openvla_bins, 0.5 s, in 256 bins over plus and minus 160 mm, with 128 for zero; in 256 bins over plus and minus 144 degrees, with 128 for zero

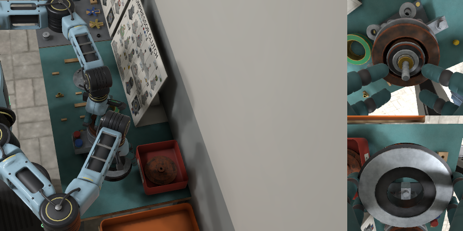R -192 146 1545, -14 55 82, -95 15 -26, 112, tips 19 -64 131, 19 66 130, -19 66 130, -19 -65 131. L -253 11 1625, -14 54 83, -24 79 -56, 35, tips 19 26 110, 19 -26 110, -19 -25 110, -19 25 110. Base. Camera 1553, 13 -55 -82

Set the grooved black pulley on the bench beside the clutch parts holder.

120 178 188 128 128 128 226 128 128 128 128 128 128 128 128 128 128 128 128 128 129 130 128 128 128 80 128 128 128 128 128 128 128 128 128 128 128 128 128 128 128
